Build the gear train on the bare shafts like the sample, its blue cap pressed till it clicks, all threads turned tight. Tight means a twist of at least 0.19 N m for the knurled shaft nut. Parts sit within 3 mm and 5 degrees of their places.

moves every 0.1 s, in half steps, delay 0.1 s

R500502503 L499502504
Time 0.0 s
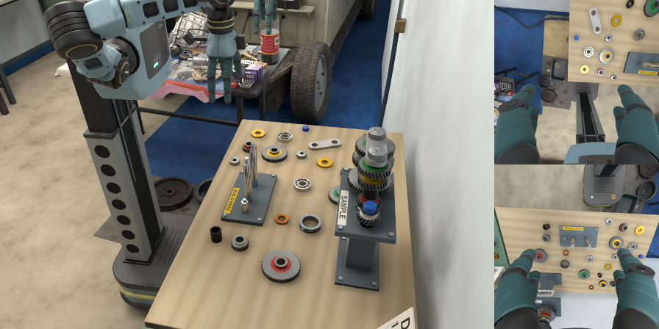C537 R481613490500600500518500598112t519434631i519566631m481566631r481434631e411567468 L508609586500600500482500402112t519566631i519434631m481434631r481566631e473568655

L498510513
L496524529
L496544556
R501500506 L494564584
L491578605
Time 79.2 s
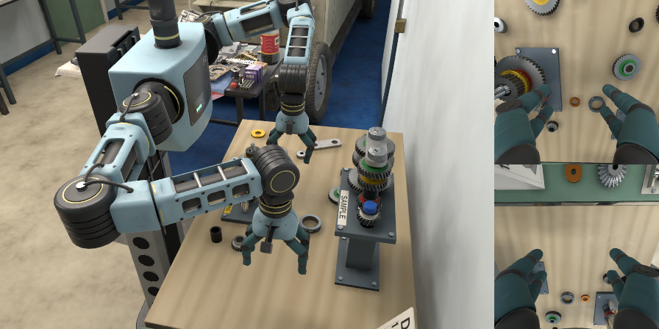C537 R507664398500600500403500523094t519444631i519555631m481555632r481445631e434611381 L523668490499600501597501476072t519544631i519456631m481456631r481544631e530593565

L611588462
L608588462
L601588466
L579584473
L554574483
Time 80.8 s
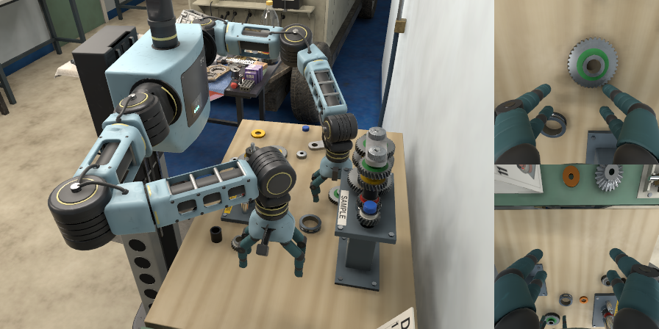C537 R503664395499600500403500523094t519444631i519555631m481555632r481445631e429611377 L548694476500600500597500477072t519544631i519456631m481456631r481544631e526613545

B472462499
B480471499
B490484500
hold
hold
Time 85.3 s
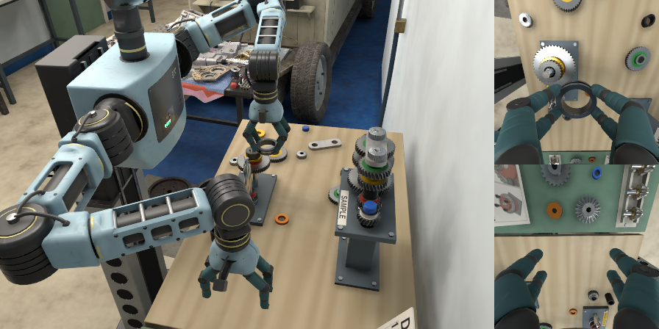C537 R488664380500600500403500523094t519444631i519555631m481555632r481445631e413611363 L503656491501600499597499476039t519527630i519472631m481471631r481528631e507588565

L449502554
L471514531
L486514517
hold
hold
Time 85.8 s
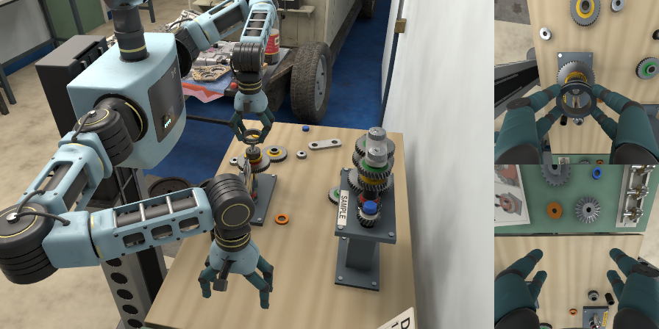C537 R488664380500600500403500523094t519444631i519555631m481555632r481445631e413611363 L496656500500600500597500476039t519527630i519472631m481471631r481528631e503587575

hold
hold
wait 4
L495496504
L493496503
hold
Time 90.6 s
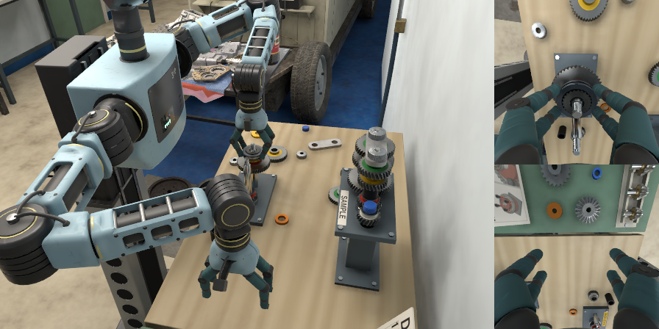C537 R488664380500600500403500523094t519444631i519555631m481555632r481445631e413612363 L495669501500600500597500477043t519530630i519471631m481470631r481531631e506593573

L499460504t499510501i500490500m500490500r500509500
L508448513t499507501i500493500m500494500r500506500
L523444529i500497500
L546456553
L567480575t500499500
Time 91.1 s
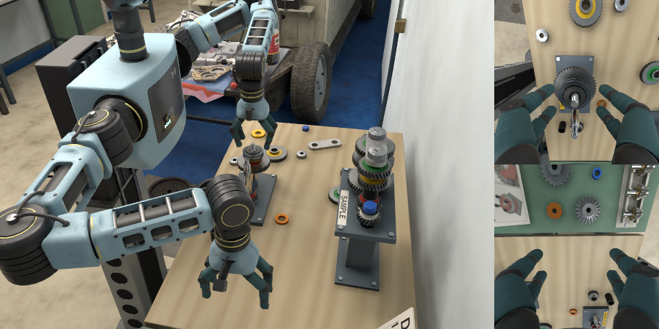C537 R488664379500600500403500523094t519444631i519555631m481555632r481445631e413612363 L497661503500600500597500477062t519539631i519461631m481461631r481539631e504591576

L581506593e452526584
L588526600
L587540605
L582548606
L568552611
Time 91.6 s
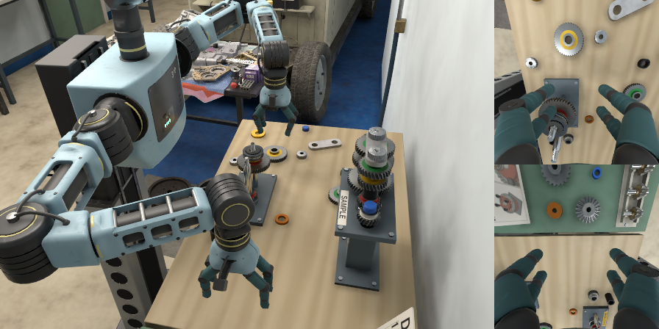C537 R488664380500600500403500523094t519444631i519555631m481555632r481445631e413611363 L514663520500600499597500477061t519538631i519461631m481461631r481539631e495596592

L551554618
L523558625
L495558627
L466556623
L442554618
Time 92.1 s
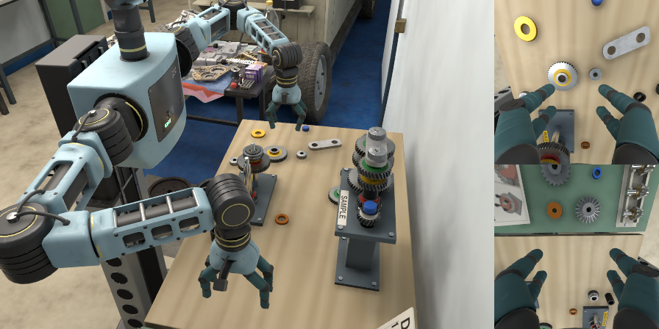C537 R488664380500600500403500523094t519444631i519555631m481555632r481445631e413611363 L521674543500600499597500477061t519538631i519461631m481461631r481539631e481605605

L427552612
L419550609e345560537
L415550604e342556521
L416552600
L426554585
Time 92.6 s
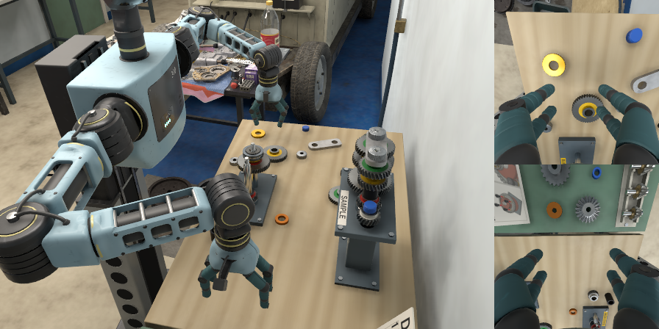C537 R488664380500600500403500523094t519444631i519555631m481555632r481445631e413611363 L507684565501600499597499477061t519538631i519461631m481461631r481539631e453617615

L444552563
L465544541
L482530522
hold
hold
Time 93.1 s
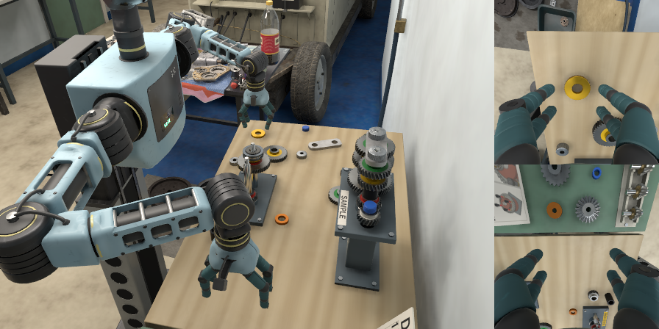C537 R488664380500600500403500523094t519444631i519555631m481555632r481445631e414611363 L498693576500600500597500477061t519538631i519461631m481461631r481539631e435620614

hold
L497500500
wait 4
L498498499
hold
hold
hold
L501520498t500495500i500505500m500505500r500495500
L504540498e528488505
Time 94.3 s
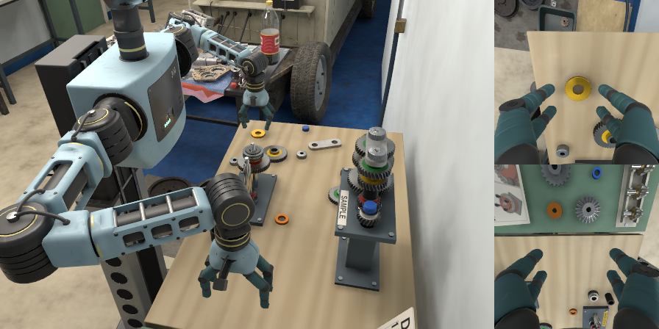C537 R488664380500600500403500523094t519444631i519555631m481555632r481445631e414611363 L498693576500600500597500477061t519538631i519461631m481461631r481539631e435620614

L503548500t500495500i500505500m500505500r500495500e535482506
L502544501t500495500i500505500m500505500r500495500e533478506
Lt500495500i500505500m500505500r500495500e523486502
L497514500t500495500i500505500m500505500r500495500
Lt500495500i500505500m500505500r500495500
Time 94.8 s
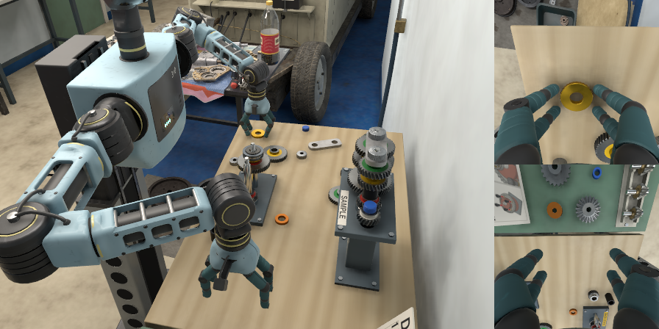C537 R488664380500600500403500523094t519444631i519555631m481555632r481445631e414611363 L499701576500600500597500477046t519530631i519468631m481468631r481532631e440617615

Lt500495500i500505500m500505500r500495500
Lt500495500i500505500m500505500r500495500
Lt500494500i500505500m500505500r500495500
Lt500497500i500505500m500505500r500495500
Lt500500499i500499500m500505500r500495500
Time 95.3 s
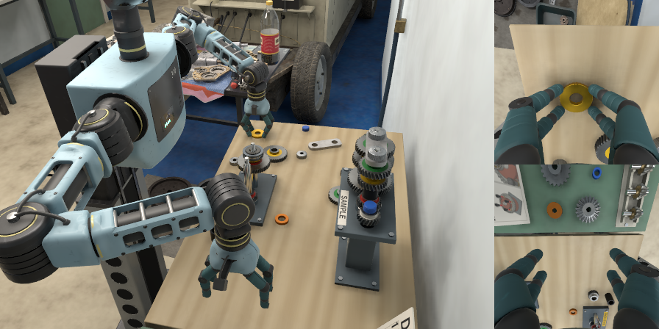C537 R488664380500600500403500523094t519444631i519555631m481555632r481445631e414611363 L499701576500600500597500477034t519524632i519474631m481474631r481525631e440617615

Li500499500m500499500r500498500
Lt500489497i500514496m500513496r500488496
Lt500482494i500525491m500523491r500478491
Li500525491m500525491r500476491
Lt500489497i500518494m500517494r500484494
L499500502t499488496i500519493m500518493r500483493
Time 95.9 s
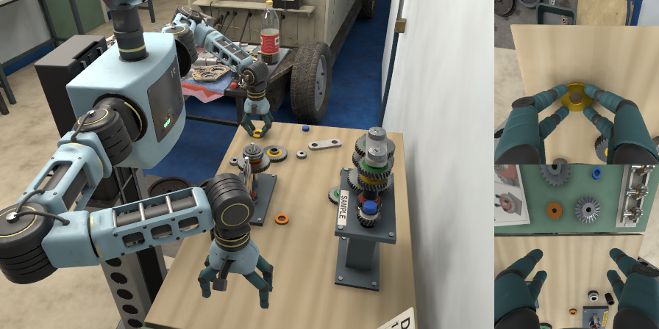C537 R488664380500600500403500523094t519444631i519555631m481555632r481445631e414611363 L499701575500600500597500477023t519518629i519480630m481481630r481518629e440617615

L500486500i500520493m500519493r500482493
L502468494t499487495i500521492m500520492r500481492
L511444471t499486495i500522491m500521491r500479491
L518424444r500480492
L528418417t499485494i500524490m500522490r500478490
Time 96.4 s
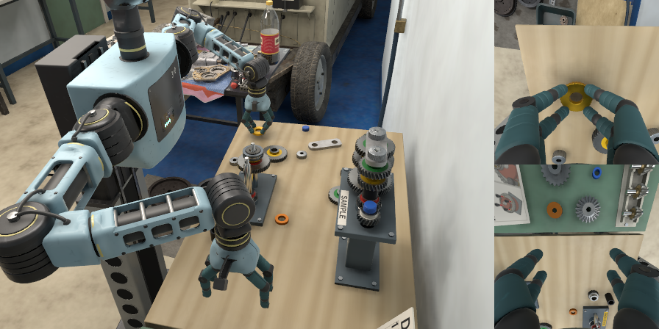C537 R488664380500600500403500523094t519444631i519555631m481555632r481445631e414611363 L500696573500600500597500477022t519518630i519480630m481481630r481518629e440617615

L534418399499500502500t499483494i500526489m500525489r500476489
L537422386t499483493i500527488m500526488r500475488
L534426381t499482492i500528487m500527487r500474487
L526426378t499481492i500529486m500528487r500473487
L517426377i500530485m500529486r500471486
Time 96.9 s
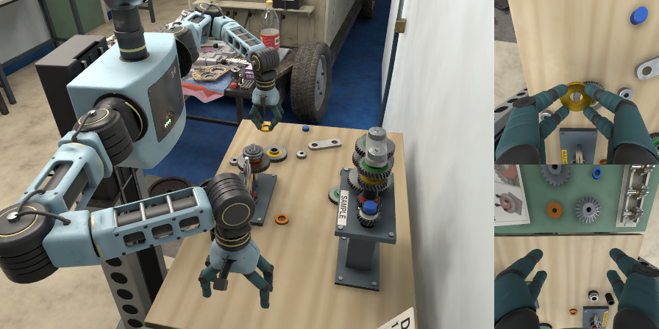C537 R488664380500600500403500523094t519444631i519555631m481555632r481445631e414611363 L507680553500600500597500477022t519518630i519480630m481481630r481518629e459614614

L506424376t499480491i500531484m500530485r500471485e626454445
L496424376e618448435
L482424378e607442427
L469426379e598442418
L458426381e589440411
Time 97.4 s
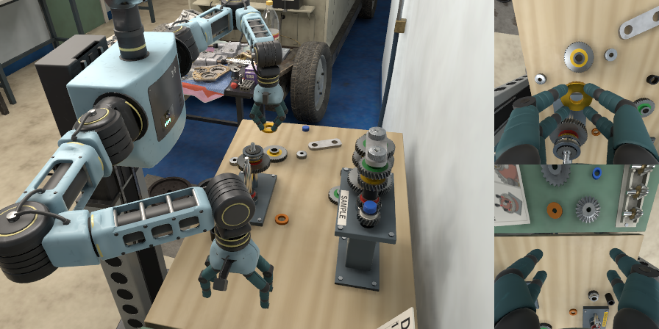C537 R488664380500600500403500523094t519444631i519555631m481555632r481445631e413611363 L507665528500600500597500477021t521517630i519480630m481482630r481518630e484605603

L451430383e580440402
L449440387e570442395
L451454393
L459480416
L470504442
